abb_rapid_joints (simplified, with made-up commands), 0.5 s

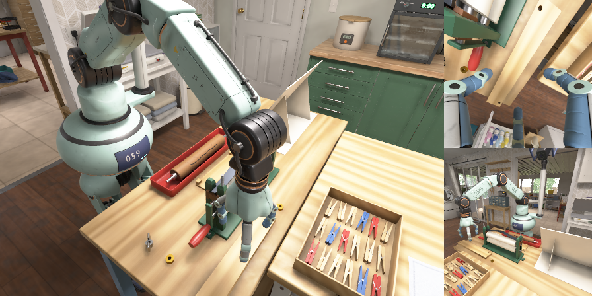R joints 11 49 70 1 57 -11, 610 -115 128, -1 1 -100, 100 -1 -1, 97, tips 0 -56 147, 49 28 147, -49 28 147. Torso joints 315. Base. Camera 754 -429 598, -45 68 -58, 83 56 2
MoveAbsJ [10.6,48.8,69.8,1.2,57.5,-10.8], v10, fine, tool0;
g_MoveTo 97.2;
Set_thumb [0.0,-56.4,146.6];
Set_index [49.1,28.2,146.6];
Set_middle [-49.2,28.3,146.9];
Set_torso [314.9];
Set_base [0.0,0.0,0.0];

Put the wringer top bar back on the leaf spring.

MoveAbsJ [10.9,54.9,69.8,1.2,51.0,-11.1], v150, fine, tool0;
g_MoveTo 97.5;
Set_thumb [0.0,-56.6,146.6];
Set_index [49.2,28.1,146.4];
Set_middle [-49.5,28.4,146.9];
Set_base [-0.2,-0.1,0.0];
